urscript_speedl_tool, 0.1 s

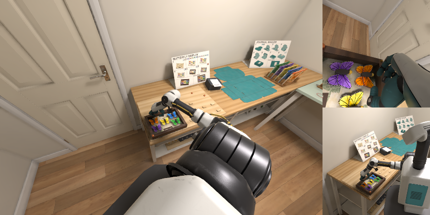R -32 665 494, 0 100 -1, -100 0 7, 14, tips 17 26 106, 17 68 108, 6 44 74, -10 40 66, -22 39 59. Base. Head -46 49. Camera 739, 0 75 66, 100 0 0

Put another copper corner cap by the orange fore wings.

speedl(in_tool([-0.212, -0.016, -0.010, -0.07, 0.01, 0.70]), a=5)
rq_move(216)
set_thumb([0.000, 0.000, 0.000])
set_index([0.000, 0.000, 0.000])
set_middle([0.000, 0.000, 0.000])
set_ring([0.000, 0.000, 0.000])
set_little([0.000, 0.000, 0.000])
set_base([0.000, 0.000, 0.00])
set_head([0.00, 0.00])
